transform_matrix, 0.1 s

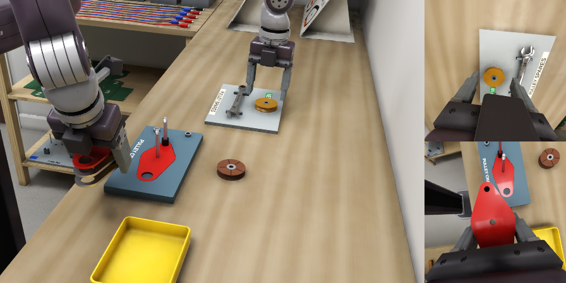R 374 -164 100, -5 40 -92, 100 10 -1, 68. L 550 290 60, -2 -1 -100, -100 0 2, 72. Base. Camera 725 -704 517, -25 82 -52, 95 32 4
right matrix: -0.084 0.995 -0.051 0.374 0.912 0.097 0.399 -0.164 0.402 -0.013 -0.916 0.100; gripper: 0.068
left matrix: 0.003 -1.000 -0.017 0.550 -1.000 -0.003 -0.009 0.290 0.009 0.017 -1.000 0.060; gripper: 0.072
base: 0.000 0.000 0.000

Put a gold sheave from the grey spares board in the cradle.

right matrix: -0.084 0.995 -0.051 0.374 0.911 0.097 0.400 -0.165 0.403 -0.013 -0.915 0.101; gripper: 0.058
left matrix: 0.004 -1.000 -0.016 0.551 -1.000 -0.004 -0.003 0.303 0.003 0.016 -1.000 0.060
